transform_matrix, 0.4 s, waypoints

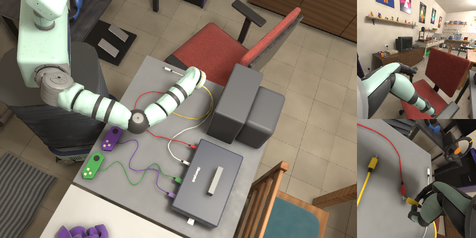R 589 -164 42, 20 -23 -95, -32 90 -28, 1, tips 15 29 90, 15 48 91, 6 37 54. L 480 281 235, 36 -67 -65, -89 -45 -3, 81, tips 13 10 103, 18 -89 104, 3 -89 105. Base. Camera 398 -811 1305, 10 38 -92, 99 -13 5
right matrix: -0.927 -0.319 0.198 0.589 -0.360 0.904 -0.230 -0.164 -0.105 -0.284 -0.953 0.042; gripper: 0.001; thumb: 0.015 0.029 0.090; index: 0.015 0.048 0.091; middle: 0.006 0.037 0.054
left matrix: 0.273 -0.891 0.361 0.480 -0.594 -0.452 -0.665 0.281 0.757 -0.033 -0.653 0.235; gripper: 0.081; thumb: 0.013 0.010 0.103; index: 0.018 -0.089 0.104; middle: 0.003 -0.089 0.105
base: 0.000 0.000 0.000

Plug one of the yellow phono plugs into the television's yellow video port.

right matrix: -0.619 -0.656 0.432 0.608 -0.781 0.572 -0.251 -0.186 -0.082 -0.493 -0.866 0.046; gripper: 0.000; thumb: 0.015 0.034 0.088; index: 0.016 0.043 0.089; middle: 0.006 0.037 0.053
left matrix: 0.269 -0.892 0.363 0.480 -0.593 -0.450 -0.667 0.280 0.759 -0.036 -0.650 0.235
